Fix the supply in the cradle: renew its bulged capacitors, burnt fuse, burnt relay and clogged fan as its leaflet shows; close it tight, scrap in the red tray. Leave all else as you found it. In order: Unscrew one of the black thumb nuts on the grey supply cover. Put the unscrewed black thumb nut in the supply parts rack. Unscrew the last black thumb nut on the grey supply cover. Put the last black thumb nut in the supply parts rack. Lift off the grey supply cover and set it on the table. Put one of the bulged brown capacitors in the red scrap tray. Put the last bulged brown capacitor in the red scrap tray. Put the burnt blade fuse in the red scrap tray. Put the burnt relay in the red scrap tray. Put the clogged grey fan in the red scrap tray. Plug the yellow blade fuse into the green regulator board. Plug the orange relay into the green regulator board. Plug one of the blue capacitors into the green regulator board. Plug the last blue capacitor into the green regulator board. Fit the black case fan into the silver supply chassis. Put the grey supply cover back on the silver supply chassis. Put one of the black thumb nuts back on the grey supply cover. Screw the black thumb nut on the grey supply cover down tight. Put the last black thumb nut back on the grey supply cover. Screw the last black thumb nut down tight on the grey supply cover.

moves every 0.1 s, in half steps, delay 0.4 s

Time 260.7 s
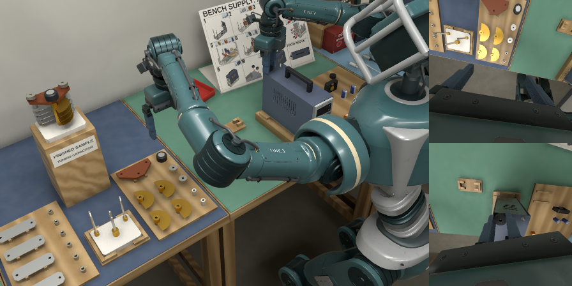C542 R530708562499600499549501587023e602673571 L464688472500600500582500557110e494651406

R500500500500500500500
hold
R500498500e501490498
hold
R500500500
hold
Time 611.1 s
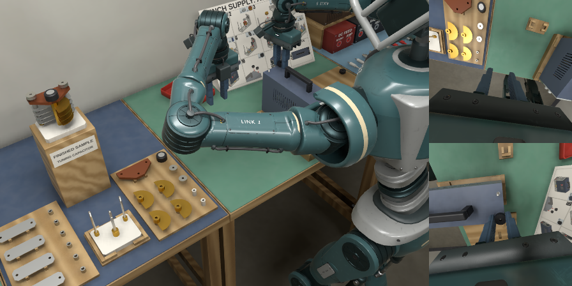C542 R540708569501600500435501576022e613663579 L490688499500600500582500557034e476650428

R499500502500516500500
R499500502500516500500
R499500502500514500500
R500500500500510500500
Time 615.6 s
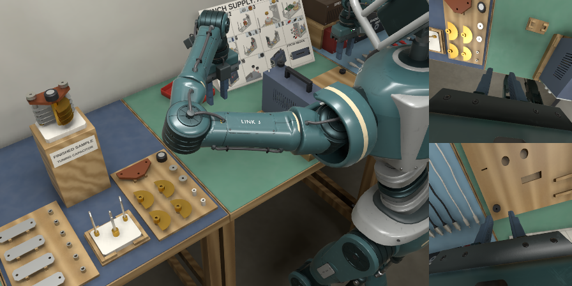C542 R604736621501600500416501445034e668676582 L490688499500600500582500557034e476650427

R500514500
hold
R498500499
hold
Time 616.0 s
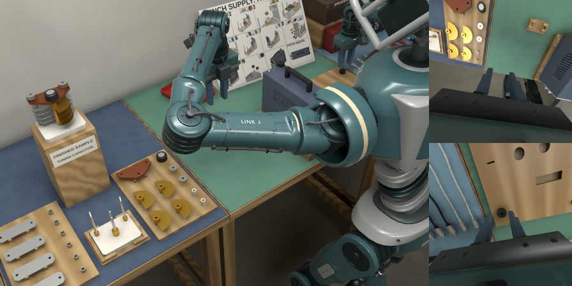C542 R606745622501600500417501444034e668679581 L490688499500600500582500557034e476650428

hold
R499502502
R496506502
R496510502499498502500
R497510501
R497510501
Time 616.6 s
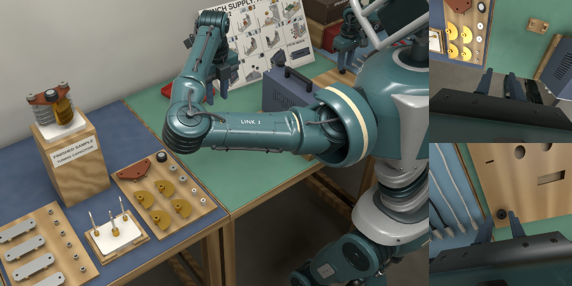C542 R606746622501600500417501444034e668679581 L490688499500600500582500557034e476650428

R497512501
R500512500
R500512500
R500512500
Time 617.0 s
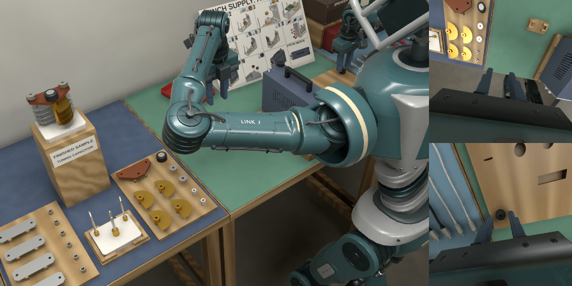C542 R605748622500600500418500443034e667680581 L490688499500600500582500557034e476650428

R498512499
R497510501
R499508502e497496501
R500506500
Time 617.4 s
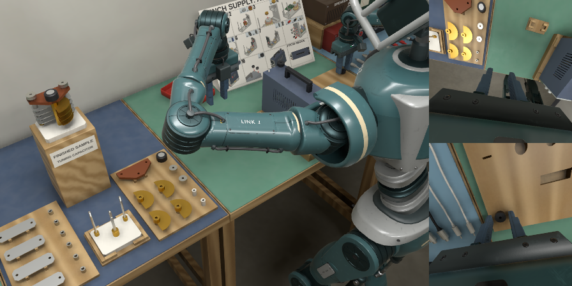C542 R605751622500600500418500443034e667681581 L490688499500600500582500557034e476650428

hold
hold
hold
hold
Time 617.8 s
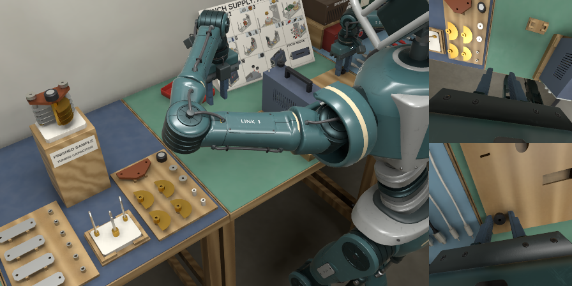C542 R605753622500600500418500443034e666681581 L490688499500600500582500557034e476650427

R503500499500500500466
hold
hold
hold
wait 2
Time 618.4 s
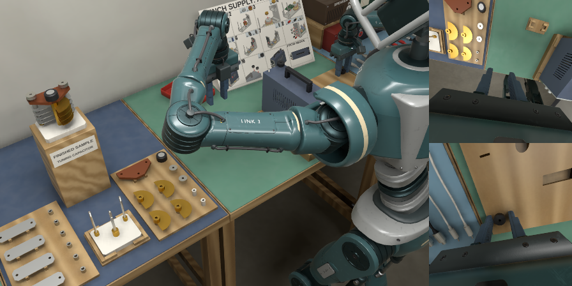C542 R605753622500600500418500443029e666681581 L490688499500600500582500557034e476650427

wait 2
R500488500
R500476500
R500464500
R497454498500500500500
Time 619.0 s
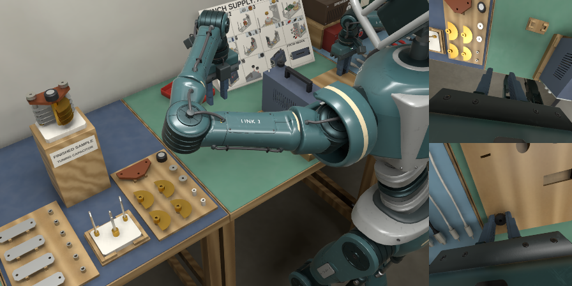C542 R605753622500600500418500443022e666681581 L490688499500600500582500557034e476650427

R488446489
R476444479
R462446471
R452450467
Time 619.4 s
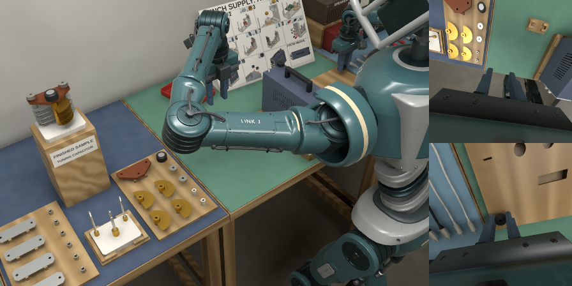C542 R605746622500600500418500443022e667678581 L490688499500600500582500557034e476650427

R447448464
R446442462
R446442462
R447444461
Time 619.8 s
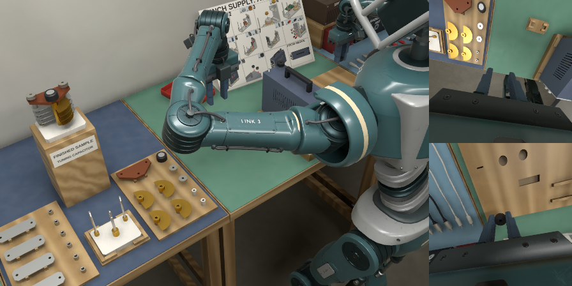C542 R597734616500600500418500443022e665675583 L490688499500600500582500557034e476650427

R450444460
R452442460e462470505
R453440463 Le500502500
R452442464e454472503
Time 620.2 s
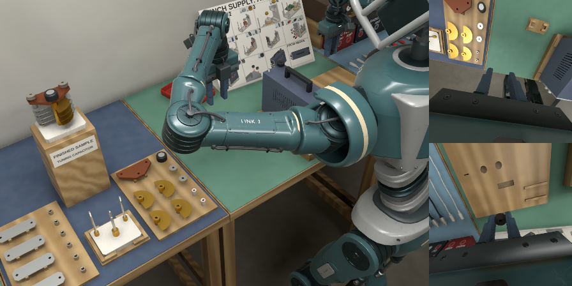C542 R585721607500600500418500443022e657671585 L490688499500600500582500557034e476650427

R451446461
R449446455
R444464447
R438482445
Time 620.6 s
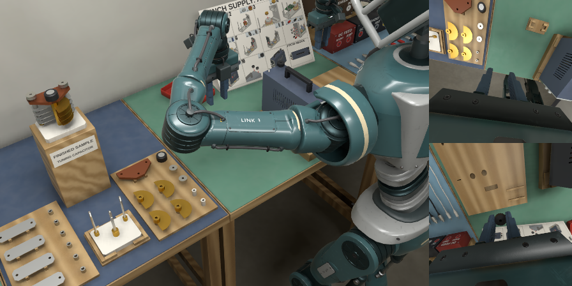C542 R575708599500600500418500443022e648666586 L490688499500600500582500557034e476651427

R435488446
R434486447
R437486447
R440488446
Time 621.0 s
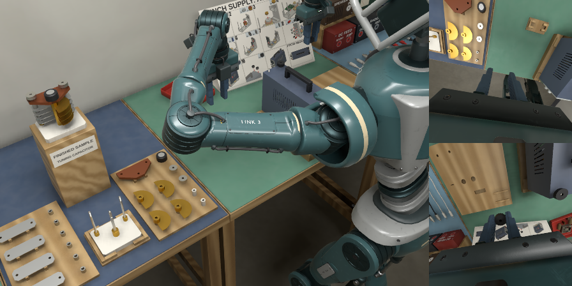C542 R562700588500600500418500443022e636661585 L490688499500600500582500557034e476650428

R438490450
R431496452
R431502452
R437506454
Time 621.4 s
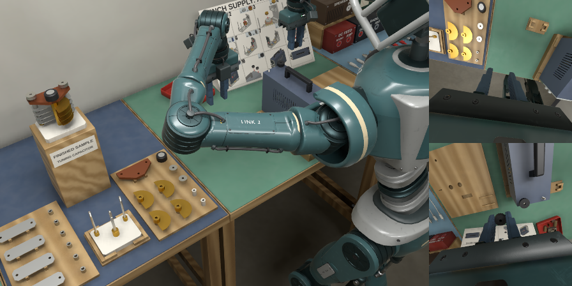C542 R548697576500600500418500443022e621659582 L490688499500600500582500557034e476650428

R455514467
R474522482
R488528492
R497526498
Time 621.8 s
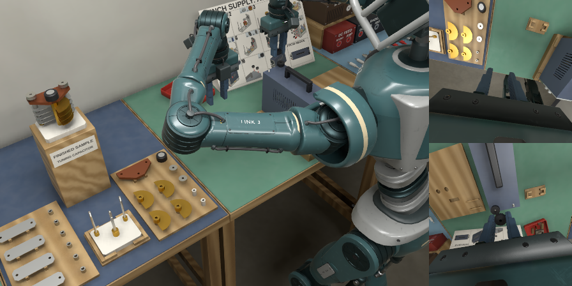C542 R534697565500600500418500443022e607657575 L490688499500600500582500557034e476650428

R498516499
hold
hold
hold
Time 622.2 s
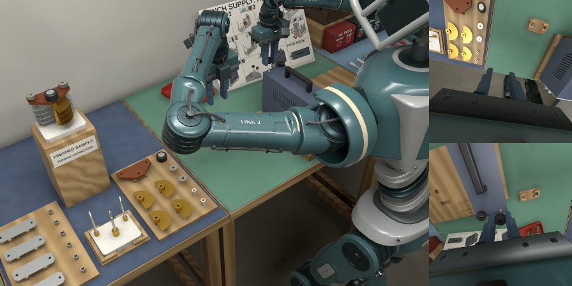C542 R530702563500600500418500443022e603660573 L490688499500600500582500557034e476650428

R502500501
R502502501
R502506501
R501506498
R501506498
R501506498
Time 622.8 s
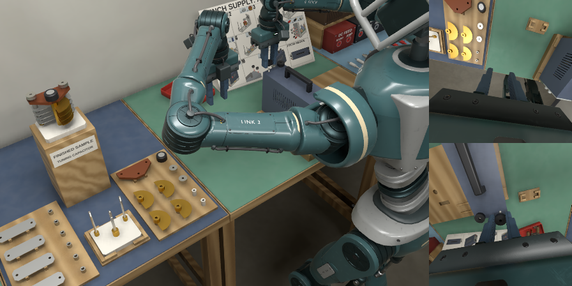C542 R530703563500600500418500443022e603660574 L490688499500600500582500557034e476650428

R500506500
R500506500
hold
R501502498
